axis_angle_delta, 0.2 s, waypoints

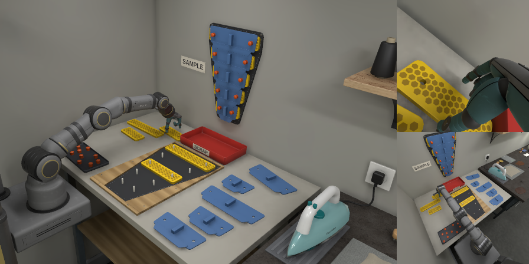R 727 43 30, 2 13 -99, 100 -9 1, 46, tips 13 -1 104, 13 80 106, 5 36 62. Base. Camera -373 -1127 809, 66 60 -44, 69 -72 4

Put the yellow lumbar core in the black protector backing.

position: 0.0 0.0 -0.3; rotation: 0.43 -0.39 -0.82 0.6; gripper: 4.6; thumb: 0.0 0.1 0.0; index: 0.0 -0.1 0.0; middle: 0.0 0.0 0.0
base: 0.0 0.0 0.0
